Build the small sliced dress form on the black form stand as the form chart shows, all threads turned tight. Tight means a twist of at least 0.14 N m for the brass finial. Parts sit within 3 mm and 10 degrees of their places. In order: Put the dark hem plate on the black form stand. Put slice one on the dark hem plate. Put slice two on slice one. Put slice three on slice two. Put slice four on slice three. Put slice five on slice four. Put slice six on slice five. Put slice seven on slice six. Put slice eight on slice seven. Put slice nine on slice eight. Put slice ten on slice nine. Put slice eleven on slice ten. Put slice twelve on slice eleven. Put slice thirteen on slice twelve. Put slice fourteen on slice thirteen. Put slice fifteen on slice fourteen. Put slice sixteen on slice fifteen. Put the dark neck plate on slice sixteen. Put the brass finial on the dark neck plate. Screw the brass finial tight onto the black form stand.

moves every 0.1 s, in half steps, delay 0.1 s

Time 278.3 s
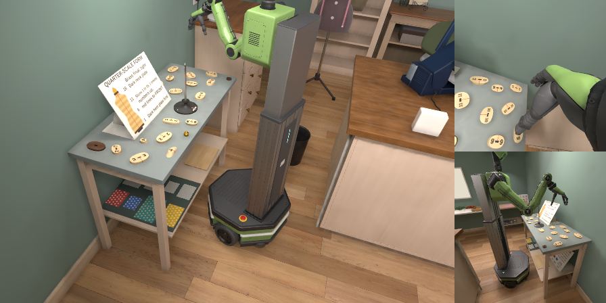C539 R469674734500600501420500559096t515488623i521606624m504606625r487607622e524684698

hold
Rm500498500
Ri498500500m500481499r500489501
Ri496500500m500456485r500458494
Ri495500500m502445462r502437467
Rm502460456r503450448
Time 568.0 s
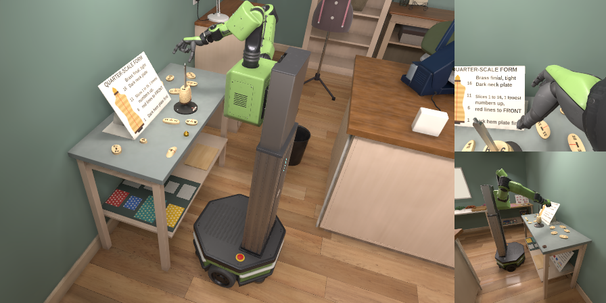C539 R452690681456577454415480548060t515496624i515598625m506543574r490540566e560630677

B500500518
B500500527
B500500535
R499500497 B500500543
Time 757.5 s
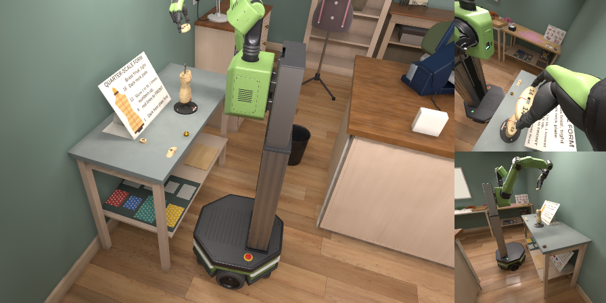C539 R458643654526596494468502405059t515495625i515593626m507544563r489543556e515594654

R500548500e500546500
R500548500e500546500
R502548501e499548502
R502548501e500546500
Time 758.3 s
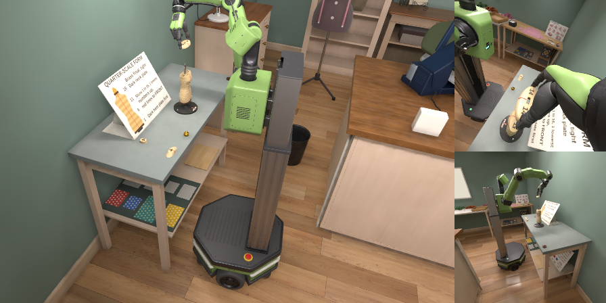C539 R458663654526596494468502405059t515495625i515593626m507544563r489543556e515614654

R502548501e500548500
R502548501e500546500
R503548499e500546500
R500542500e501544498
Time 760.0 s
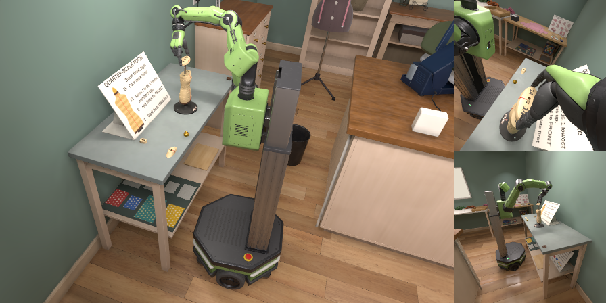C539 R458683654527596495470503405059t515495625i515593626m507544563r489543556e514633654

R500510500
R498508499
R498508499498500499500
R500508500
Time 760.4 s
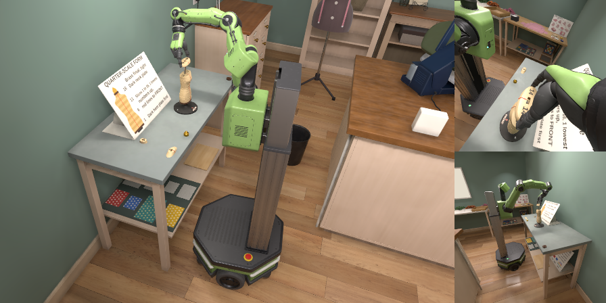C539 R458685654527596494470503405059t515495625i515593626m507544563r489543556e514634654

R500510500497500501500
R500510500497500501500
R500510500496500499500
R500510500
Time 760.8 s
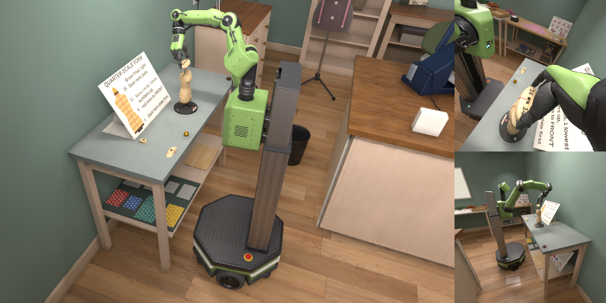C539 R458687654527596493470501405059t515495625i515593626m507544563r489543556e514635655

R498512499t499511501i501489501
R498512499500500500500
R500510500500500500500
R500510500498500499500
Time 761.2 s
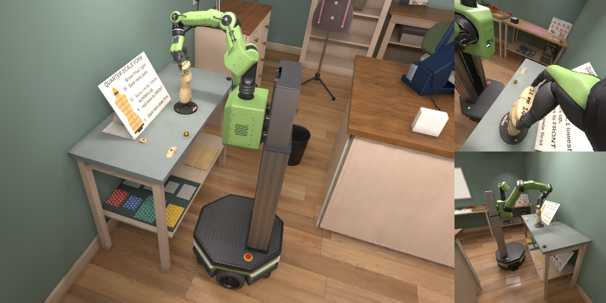C539 R458689654528596491470500405059t516495624i516593626m507544563r489543556e513636656

R500506500
hold
hold
hold
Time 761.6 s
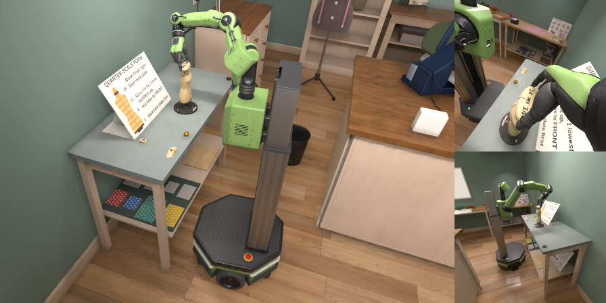C539 R458690654528596491470499405059t515494624i516593626m507544563r489543556e513636657

R500502500e501506498
R500512500e501516498
R500528500e501530498
R500540500e500540500
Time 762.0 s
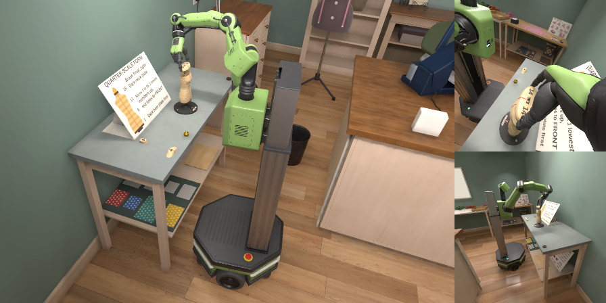C539 R458692654528596491470500405059t515495624i516593626m507544563r489543556e513639657

R500540500e500540500
R500526500e501528498
Rt501511502
hold
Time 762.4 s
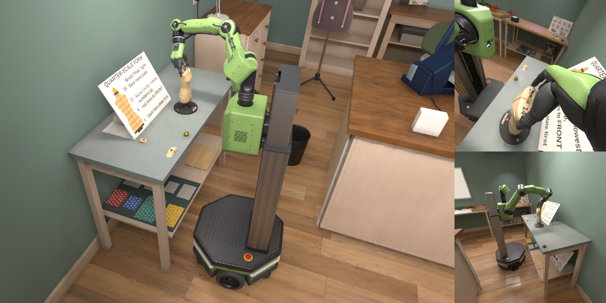C539 R458699654528596491470500405059t515495624i516593626m507544563r489543556e513644656

hold
hold
Rt500509502i500491501
Rt500503501i500497501
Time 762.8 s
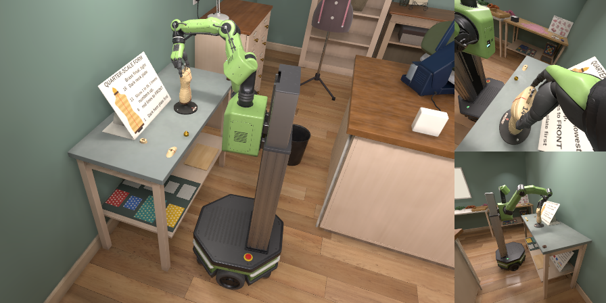C539 R458699654528596491470500405059t516494625i515593626m507544563r489543556e513644656

Rt500499500i500501500
R498496499502500501500t500498500i500502500
R496482500506500502500t500497499i500503500
R491464501509502504500t500496499i500504500
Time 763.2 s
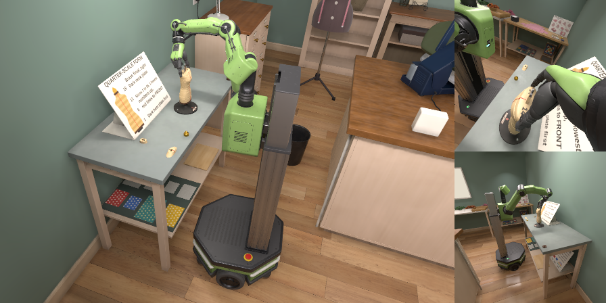C539 R457697655527596492470501405064t516492624i515596626m507544563r489543556e513644656

R488448504513504505500t500496499i500508498m500499505r500498504
R485444505515506506500i500507498m500500506r500499505
R491470501509506504500m500500506r501499505
R497502497499508502500t499499500i500504499m500500506r501499506
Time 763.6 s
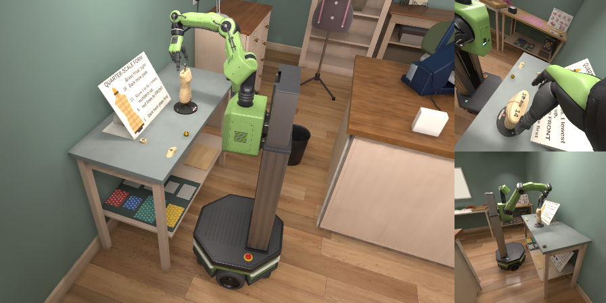C539 R455688655524597499466508406071t516488623i515604624m507544569r490542560e513640651

hold
R500506500m500500503r500499504
Rm500500502
hold
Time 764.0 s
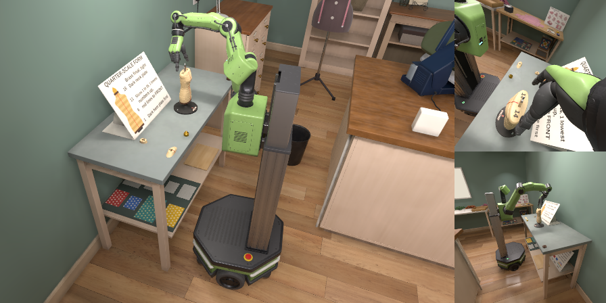C539 R455690655524597497464506407071t515487623i515604624m507544574r490540566e514640652

hold
R500496500
R500488500e500490500
R501478498e500478500
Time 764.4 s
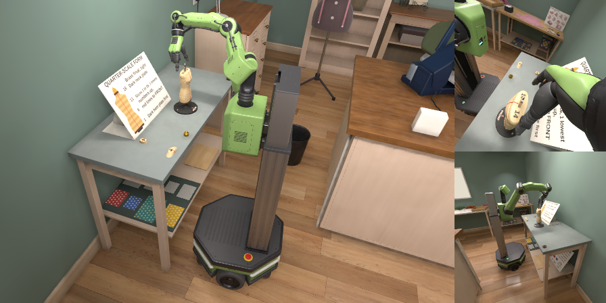C539 R455689655524597497464506407071t515487623i515604624m507544574r490540566e514639652

R500470500e499470502
R500464500e500464500
R498456499e500458500
R499448497e501452498
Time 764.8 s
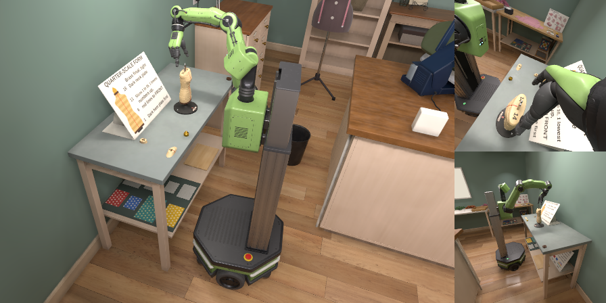C539 R455681655524597497464506407071t515488623i515604624m507544574r490540566e514632652

R499442497e501448496
R498444499e501450498
R498448499e501452498
R498450499e500452500
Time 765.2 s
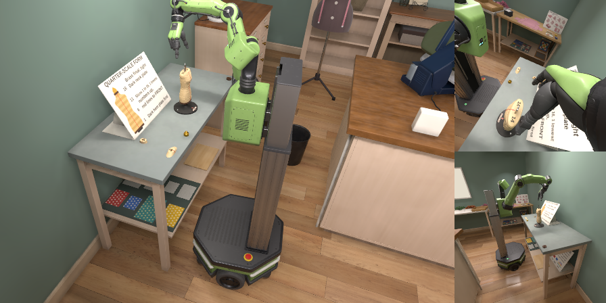C539 R455670655524597498464507407071t515488623i515604624m507544574r490540566e514621652

R498452499e500454500
R498452499e500454500
R498454499e500454500
R498452499e500454500
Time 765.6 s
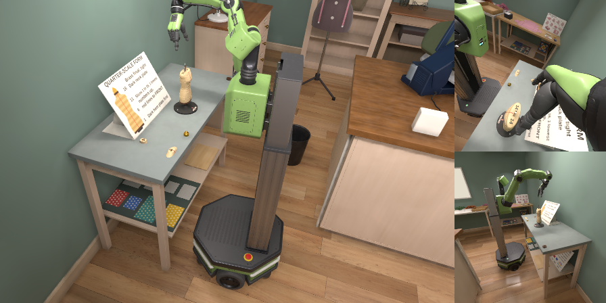C539 R455660655524597498464507407071t515488623i515604624m507544574r490540566e514611652

R498452499e500454500
R498452499e500454500
R498452499e500452500
R498452499e500454500
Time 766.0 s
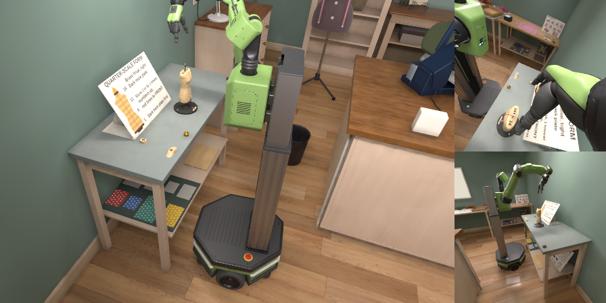C539 R455650655524597498464507407071t515488623i515604624m507544574r490540566e514601652

R498450499e501452498
R499452497e500452500
R499448497e501452498
R498450499e500452500
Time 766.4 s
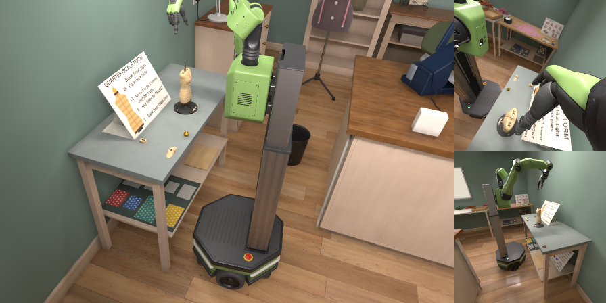C539 R455640655524597498464507407071t515488623i515604624m507544574r490540566e514591652

R498450499e500452500
R498454499e500454500
R498452499e500454500
R498450499e500452500
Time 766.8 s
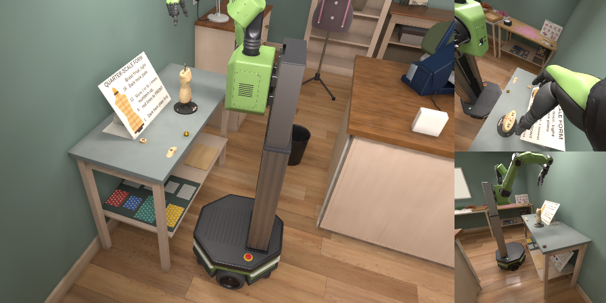C539 R455630655524597498464507407071t515488623i515604624m507544574r490540566e514581652

R498450499e500454500
R499452497e500454500
R499456497e500454500
R498460499e499456502
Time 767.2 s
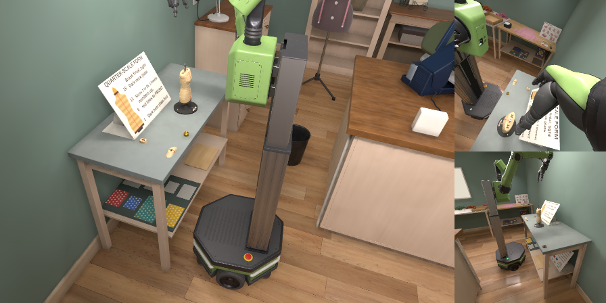C539 R455620655524597498464507407071t515488623i515604624m507544574r490540566e514571652

R500466500e499460504
R500474500e499472502
R500484500e500484500
R500492500
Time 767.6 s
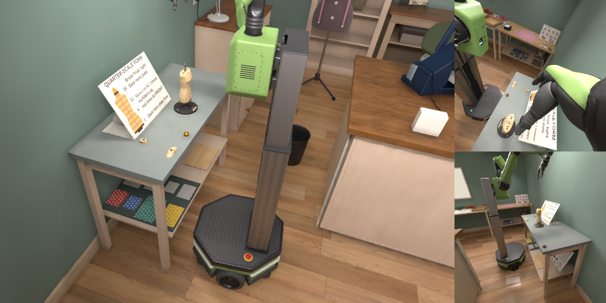C539 R455615655524597497464506407071t515488623i515604624m507544574r490540566e514565652

hold
hold
B500500501
B500500506
B500500513
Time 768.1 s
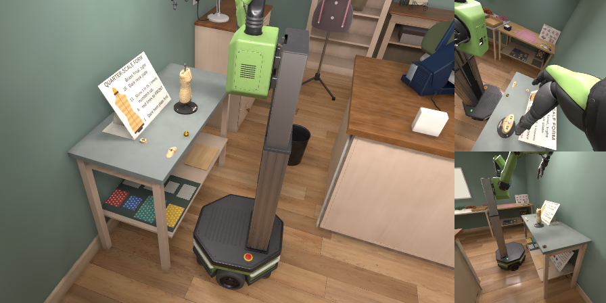C539 R455615655524597497465506407071t515488623i515604624m507544574r490540566e514565652

B500500522
B500500530
R497500497 B500500537
B500500543
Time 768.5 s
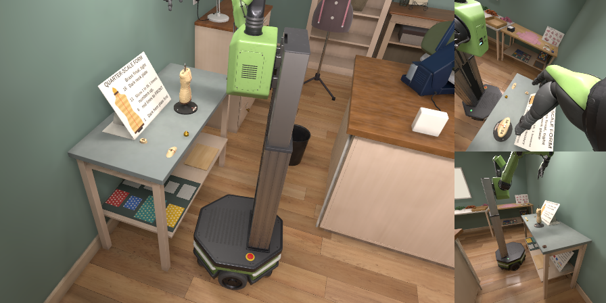C539 R447615647524597499472506404071t515488623i515604624m507544574r490540566e506565649

B500500549
B500500556
R501500498500500500500 B500500563
B500500568
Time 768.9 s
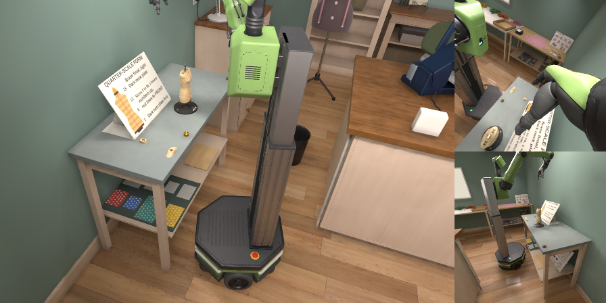C539 R433615631524597503487506401071t515488623i515604624m507544574r490540566e491565642

B500500572
B500500576
R501498498 B500500579
B500500583
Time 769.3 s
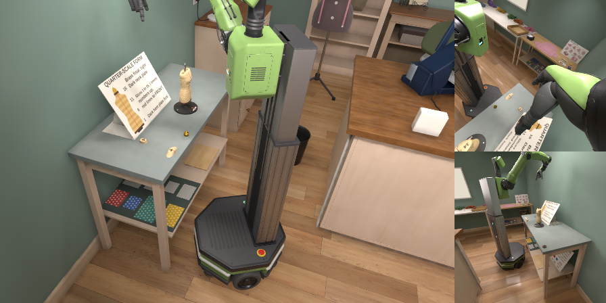C539 R419615605522597508509506401071t515488623i515604624m507544574r490540566e473565629

B500500586
B500500587
B500500588
B500500589
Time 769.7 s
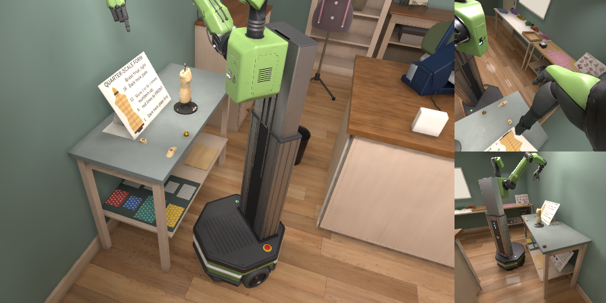C539 R410615572520597514533506406071t515488623i515604624m507544574r490540566e457565608

B500500588
B500500587
B500500586
B500500584
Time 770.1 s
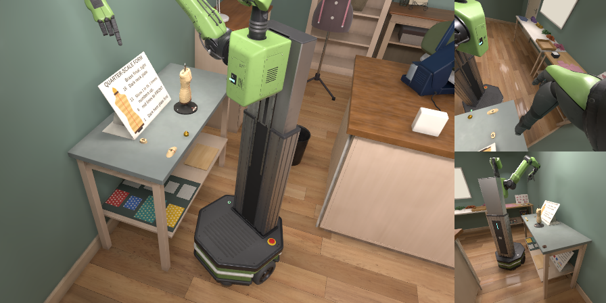C539 R409615538516597518556506417071t515488623i515604624m507544574r490540566e445565585

B500500581
B500500577
B500500572
B500500567
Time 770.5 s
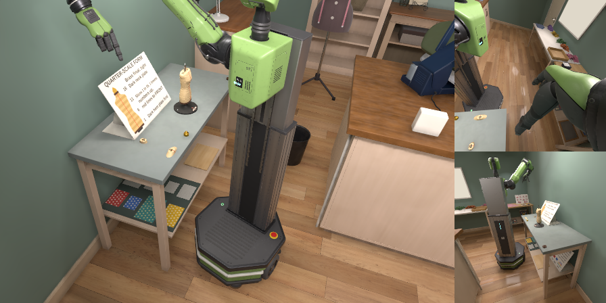C539 R416615508511597521573506432071t515488623i515604624m507544574r490540566e441565562

B500500562
B500500557
B500500551
B500500544
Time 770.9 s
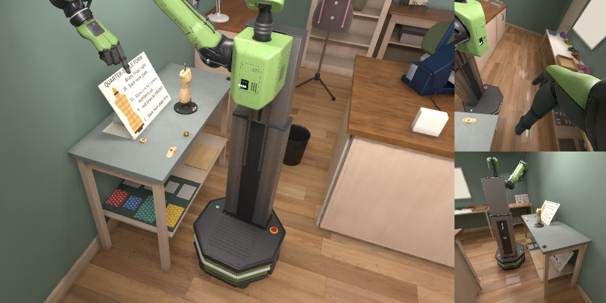C539 R425615487508597523583506445071t515488623i515604624m507544574r490540566e441565544

B500500537
B500500529
R499498502 B500500522
B500500514
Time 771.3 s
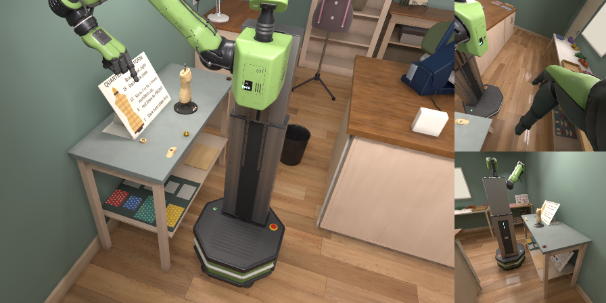C539 R432614476505597523588506453071t515488623i515604624m507544574r490540566e442565535

R497500501 B500500507
B505500501
B516500500
B530500500
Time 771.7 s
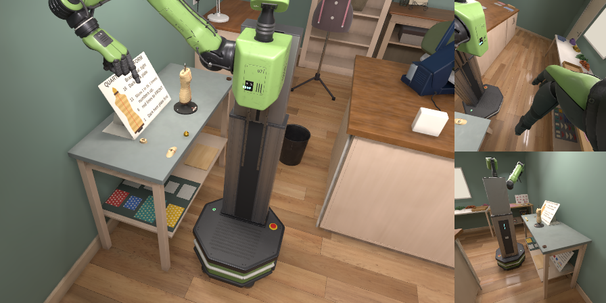C539 R432614474505597523588506454071t515488623i515604624m507544574r490540566e441565531

B542500500
B552500500
B560500500
B565500501
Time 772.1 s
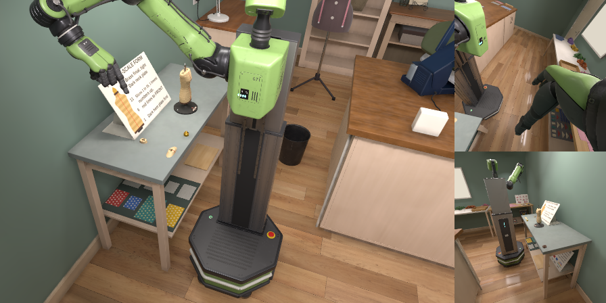C539 R426615453505597523588506454071t515488623i515604624m507544574r490540566e435565512

B567500501
R501500498 B565500501
B560500500
B553500500
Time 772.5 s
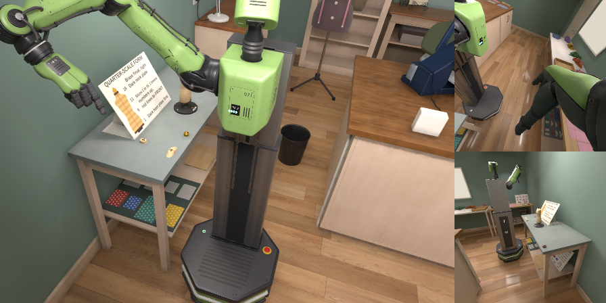C539 R418615427505597523588506454071t515488623i515604624m507544574r490540566e427565486

B543500500
B531500501
B518500501
hold
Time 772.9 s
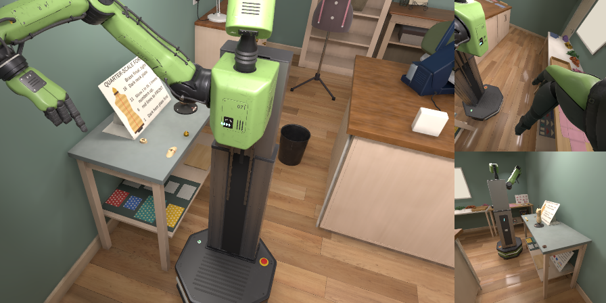C539 R413615413505597524589506454071t515488623i515604624m507544574r490540566e423565473

hold
hold
hold
hold
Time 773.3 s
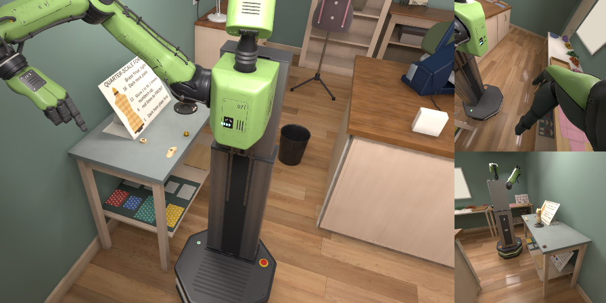C539 R414614415505597523589506454071t515488623i515604624m507544574r490540566e423565473

hold
B500500496
B500500489
B500500479
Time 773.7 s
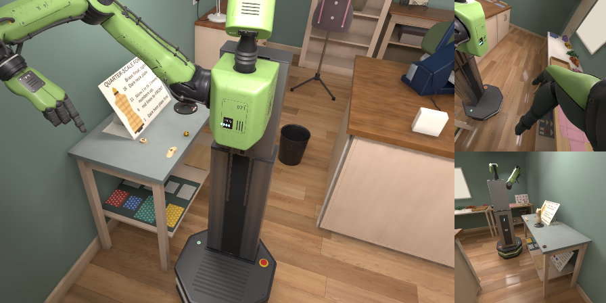C539 R413614415505597523588506453071t515488623i515604624m507544574r490540566e423565474

B500500470
B500500462
B500500454
R499498502 B500500446
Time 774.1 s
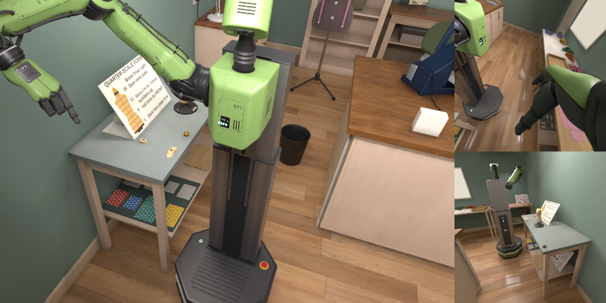C539 R406615427508597523583506444071t515488623i515604624m507544574r490540566e421565484

B500500439
B500500433
B500500428
B500500424
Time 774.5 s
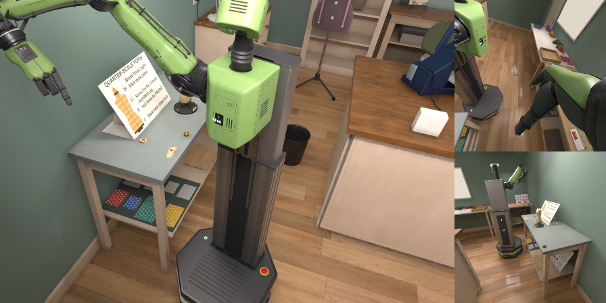C539 R395614451512597521571506430071t515488623i515604624m507544574r490540566e422565504

B500500419
B500500416
B500500414
B500500413
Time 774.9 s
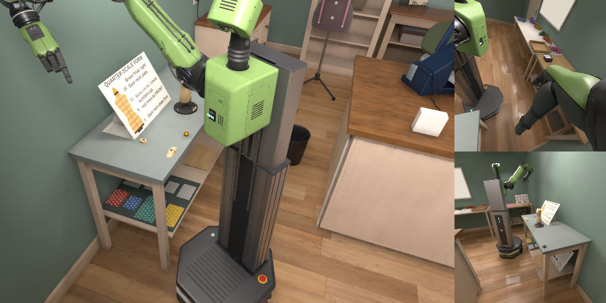C539 R389614483517597517552506415071t515488623i515604624m507544574r490540566e428565528

R502500501 B500500413
B500500414
B500500416
B500500419
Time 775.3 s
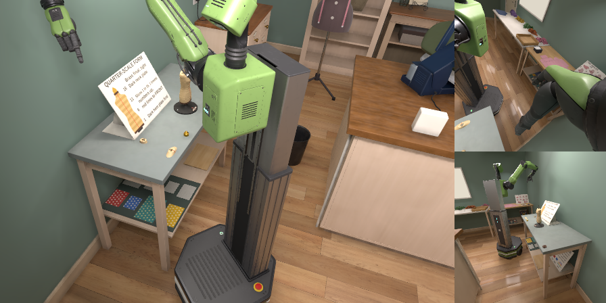C539 R392614517520597512530506405071t515488623i515604624m507544574r490540566e440565551

B500500422
B500500427
B500500432
B500500439
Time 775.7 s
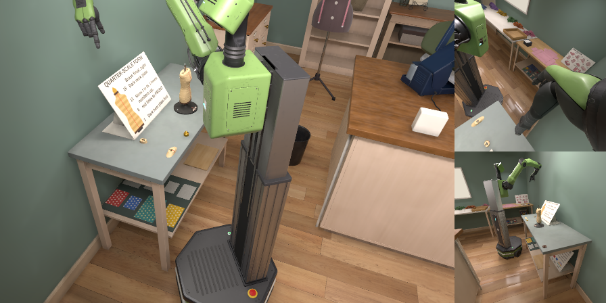C539 R400614545523597508509506401071t515488623i515604624m507544574r490540566e454565568

B500500445
B500500453
B500500460
R499500497 B500500468
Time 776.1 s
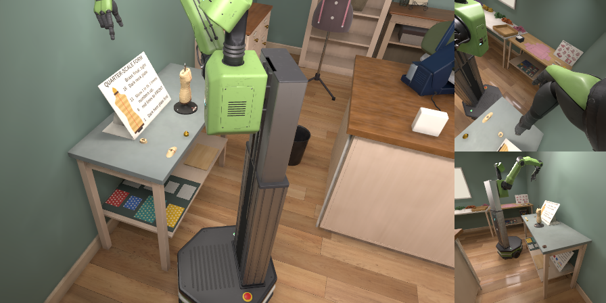C539 R409614562523597504495506400071t515488623i515604624m507544574r490540566e466565578

B500500477
B500500487
R499500497
hold
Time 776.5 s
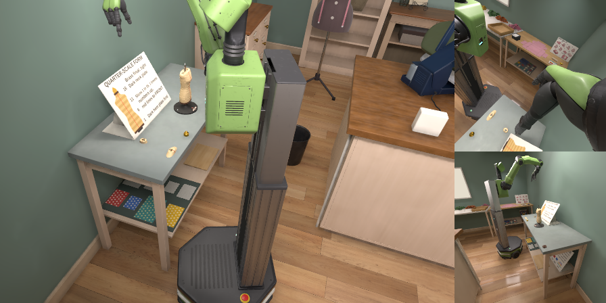C539 R412614567523597504490506401071t515488623i515604624m507544574r490540566e470565580

hold
hold
hold
R493526502496506499500t500504501i500498500
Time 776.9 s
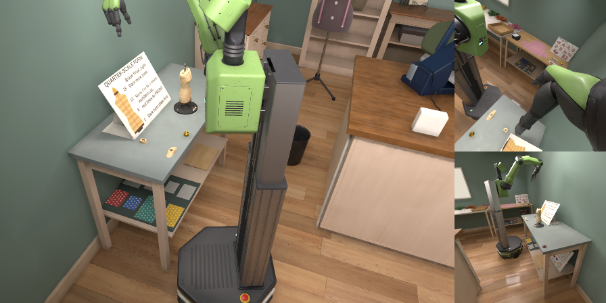C539 R412614567523597504490506401071t515488623i515604624m507544574r490540566e470565580

R485554501494512500500t500512501i500490501
R480584503490518498500t500514502i500488501
R477600504488524498500t500512501i500490500
R480610503486526497500i499491499
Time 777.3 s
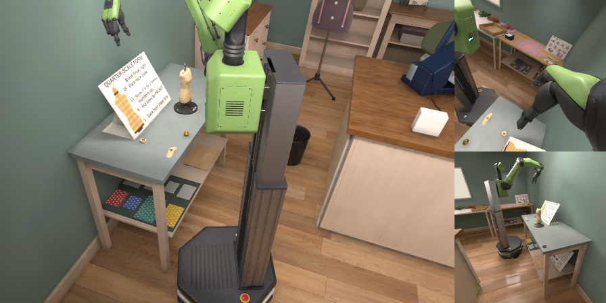C539 R408630567525597495478500402051t515501626i515591626m507544574r490540566e468571586

R485610501486528497500i500491499
R490610498488528498500t500502498i500496500
R493610497488530498500t500507499i500496500
R497612497488530498500t500501500i500495500
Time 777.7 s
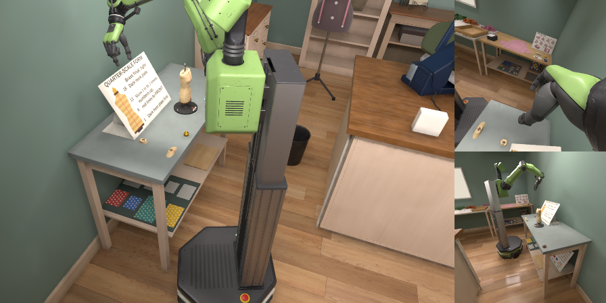C539 R406653566525595481459492409042t515507624i515584625m507544574r490540566e467583596

R502610494488532498500t500505500i500490499m500500497r500500498
R507610494488534498500t500499500i500499500m499500500r500501500
R512610492490536498500t500505500i500498500m499500500r500501500
R518610492491536496500t500503500i500505501m500500502r500500501
